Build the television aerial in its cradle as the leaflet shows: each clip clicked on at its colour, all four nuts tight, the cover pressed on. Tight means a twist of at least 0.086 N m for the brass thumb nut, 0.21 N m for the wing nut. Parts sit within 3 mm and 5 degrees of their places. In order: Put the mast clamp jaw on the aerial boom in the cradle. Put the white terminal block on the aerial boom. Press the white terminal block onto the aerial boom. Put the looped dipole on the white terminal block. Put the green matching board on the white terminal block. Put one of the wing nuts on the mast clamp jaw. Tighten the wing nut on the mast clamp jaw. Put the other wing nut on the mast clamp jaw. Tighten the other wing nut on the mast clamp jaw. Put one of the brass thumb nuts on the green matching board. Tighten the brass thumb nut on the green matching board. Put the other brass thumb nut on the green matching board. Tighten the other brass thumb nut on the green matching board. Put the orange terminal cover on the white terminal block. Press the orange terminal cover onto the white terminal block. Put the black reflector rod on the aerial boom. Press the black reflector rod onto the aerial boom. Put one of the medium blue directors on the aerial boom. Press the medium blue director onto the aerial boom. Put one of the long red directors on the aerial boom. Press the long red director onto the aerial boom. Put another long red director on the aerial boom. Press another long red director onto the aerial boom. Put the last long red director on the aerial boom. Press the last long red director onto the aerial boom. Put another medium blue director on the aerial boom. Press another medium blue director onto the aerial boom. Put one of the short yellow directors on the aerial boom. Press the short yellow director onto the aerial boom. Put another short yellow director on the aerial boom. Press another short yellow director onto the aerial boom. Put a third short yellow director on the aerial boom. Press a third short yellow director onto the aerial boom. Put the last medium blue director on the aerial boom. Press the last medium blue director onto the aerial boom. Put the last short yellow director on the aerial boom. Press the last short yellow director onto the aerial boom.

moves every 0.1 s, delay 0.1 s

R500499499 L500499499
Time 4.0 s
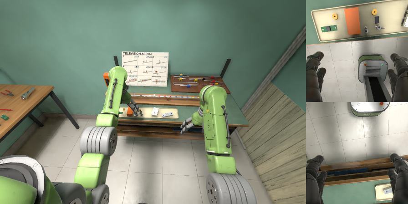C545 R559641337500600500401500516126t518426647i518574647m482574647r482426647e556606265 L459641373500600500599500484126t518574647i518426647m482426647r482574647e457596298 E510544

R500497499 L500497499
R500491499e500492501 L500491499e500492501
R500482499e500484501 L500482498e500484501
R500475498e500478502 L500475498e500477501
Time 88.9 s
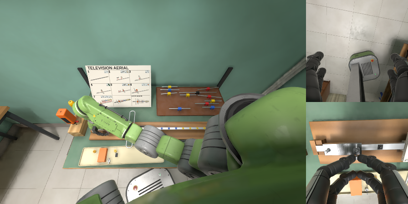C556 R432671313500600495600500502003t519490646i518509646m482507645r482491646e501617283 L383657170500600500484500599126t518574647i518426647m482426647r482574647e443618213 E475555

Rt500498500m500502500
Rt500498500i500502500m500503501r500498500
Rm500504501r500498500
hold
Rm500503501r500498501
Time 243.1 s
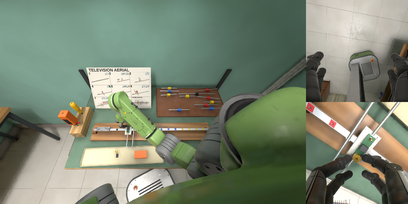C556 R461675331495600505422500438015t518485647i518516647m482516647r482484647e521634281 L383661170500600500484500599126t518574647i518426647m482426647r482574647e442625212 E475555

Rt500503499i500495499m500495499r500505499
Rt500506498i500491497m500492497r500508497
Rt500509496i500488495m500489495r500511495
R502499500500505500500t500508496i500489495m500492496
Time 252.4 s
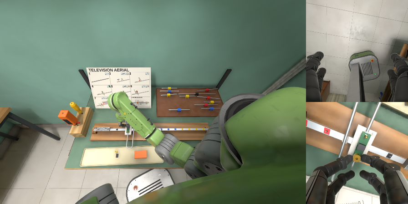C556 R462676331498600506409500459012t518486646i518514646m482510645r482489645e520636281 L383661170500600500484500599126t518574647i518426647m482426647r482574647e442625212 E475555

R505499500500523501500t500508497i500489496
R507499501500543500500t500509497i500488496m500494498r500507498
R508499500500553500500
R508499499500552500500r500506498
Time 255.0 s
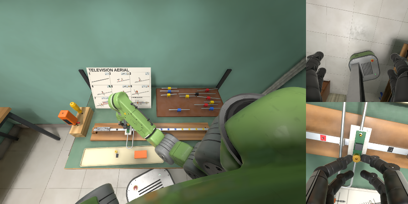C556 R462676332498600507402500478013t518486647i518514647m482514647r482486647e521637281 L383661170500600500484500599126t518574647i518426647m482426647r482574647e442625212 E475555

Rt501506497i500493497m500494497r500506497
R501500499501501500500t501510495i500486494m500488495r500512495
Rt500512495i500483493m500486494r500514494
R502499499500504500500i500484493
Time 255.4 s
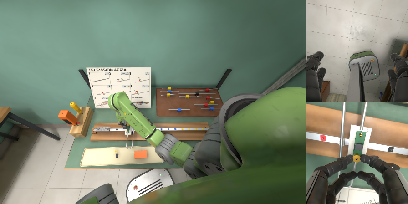C556 R462676331499600507402500479010t518487646i518513646m482506643r482494643e521637281 L383661170500600500484500599126t518574647i518426647m482426647r482574647e442624212 E475555

R505499499500523500500t500512495
R507499500500540500500
R506499500500531500500
hold
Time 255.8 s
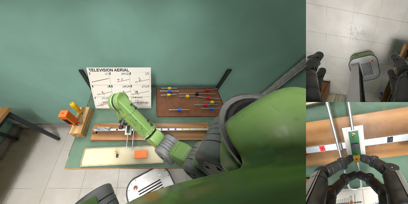C556 R464676332502600507402500518010t518487646i518513646m482506643r482494643e520638281 L383661170500600500484500599126t518574647i518426647m482426647r482574647e442625212 E475555

R501499500500502500500
hold
hold
Rt500509497i500488496m500494498r500506498
R500500499500497500500t500503499i500496499m500498499r500502499
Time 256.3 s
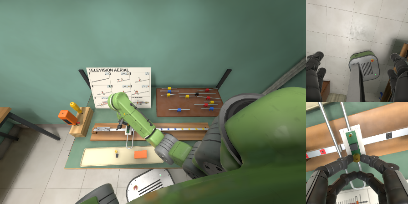C556 R464676332502600507402501520010t518487646i518513646m482506643r482494643e520637281 L383661170500600500484500599126t518574647i518426647m482426647r482574647e442625212 E475555

R499500500500485500500t500499500i500501500m500501500r500499500
R497499500500473500500i500501500m500501500r500499500
R497500499500466500500t500498500i500502500m500502500r500498500
R497500499500467500500t500498500i500502500m500502500r500498500
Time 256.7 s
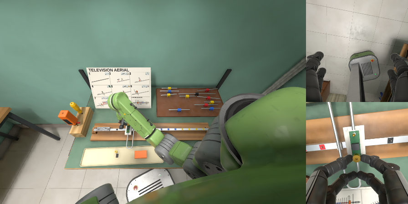C556 R463676332501600507400501500013t518485647i518514646m482507644r482492644e520637281 L383661170500600500484500599126t518574647i518426647m482426647r482574647e442625212 E475555

R498499499500479501500t500497500i500503500m500503500r500497500
Rt500498500
R502500500500499500500m500505501r500495501
R502500500m500506502r500494502
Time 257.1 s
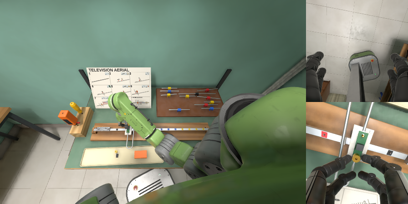C556 R462676331498600507405500468019t518482647i518517647m482510644r482489644e521637281 L383661170500600500484500599126t518574647i518426647m482426647r482574647e442625212 E475555

Rm500507502r500494502
Rt500504500i500497500m500502502r500498502
Rt500506500i500495500m500498501r500502501
Rm500497501
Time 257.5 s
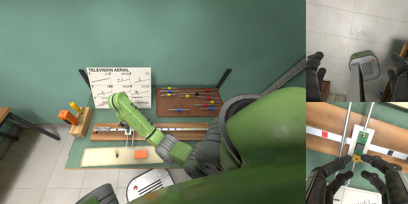C556 R462676331498600507405500468016t518484647i518516647m482516646r482484646e521637281 L383661170500600500484500599126t518574647i518426647m482426647r482574647e442625212 E475555

Rt500501499i500495500m500496500r500504500
Rt500504498i500496498m500498499r500502499
Rt500508497i500490496m500492497r500507497
Rt500512495i500485493m500487494r500513494
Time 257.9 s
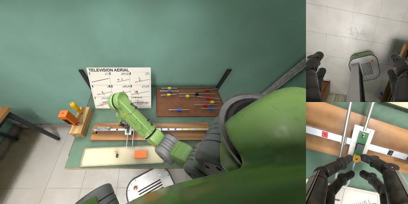C556 R462676331498600507405500469013t518486647i518514647m482512646r482488646e521637281 L383661170500600500484500599126t518574647i518426647m482426647r482574647e442625212 E475555

Rt500513495i500483493m500487494r500513494
R502499499500504500500t500513495
R504499499500523500500i500483493r500508497
R507499500500540501500t500510496i500485494m500495498r500506498
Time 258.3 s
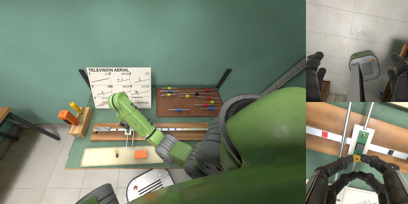C556 R462676331499600507403501474010t518487646i518514646m482506643r482494643e520637281 L383661170500600500484500599126t518574647i518426647m482426647r482574647e442625212 E475555

R505499500500532501500t500509497i500487495m500496499r500504499
Rt501510496i500486494m500495498r500506498
R501499500t501511495i500485494m500493497r500507497
Rt501513494i500484493m500492496r500508496
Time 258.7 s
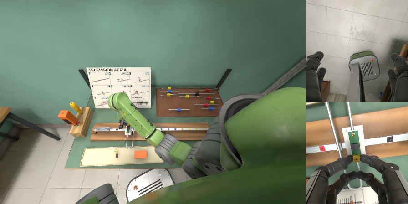C556 R464676332501600507400500510010t518487647i518513646m482506644r482494644e520638281 L383661170500600500484500599126t518574647i518426647m482426647r482574647e442625212 E475555

Rt500510496i500488495m500494497r500506497
Rt500503499i500496498m500498499r500502499
R500499499500496500500t500499500i500501500m500501500r500499500
R497499499500477500500t500498500i500501500m500502500r500498500
R495500499500460500500t500498500i500502500m500502500r500498500
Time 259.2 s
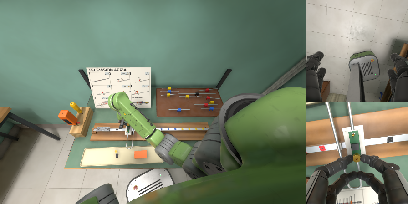C556 R463676332500600507400500504013t518485647i518514646m482507644r482493644e520637281 L383661170500600500484500599126t518574647i518426647m482426647r482574647e442625212 E475555

R497500499500468500500t500498500i500502500m500503500r500497500
Rt500497500i500504500m500504501r500496501
Ri500502500
Rm500505501r500495501
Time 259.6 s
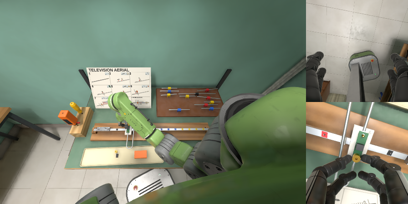C556 R462676331498600507405500468019t518482647i518517646m482510644r482490644e521637281 L383661170500600500484500599126t518574647i518426647m482426647r482574647e442625212 E475555

Rt500505499i500497500m500502502r500498502
Rt500507499i500495500m500499502r500501502
Rr500501501
Rt501500500i500495500r500503500
